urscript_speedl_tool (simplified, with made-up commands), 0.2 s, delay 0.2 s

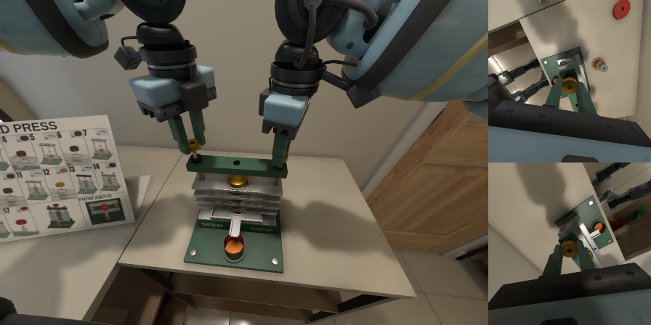R 70 197 240, 0 100 0, -43 0 -90, 28. L -99 180 257, -1 100 0, 59 0 81, 27. Base. Head 5 42. Camera 449, 0 67 74, 100 0 0

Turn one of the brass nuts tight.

right: speedl(in_tool([0.000, 0.000, 0.000, 0.00, 0.00, 0.00]), a=5)
right: rq_move(210)
left: speedl(in_tool([0.004, -0.003, 0.008, 0.00, 0.00, 0.00]), a=5)
left: rq_move(215)
set_base([0.000, 0.000, 0.00])
set_head([0.00, 0.00])
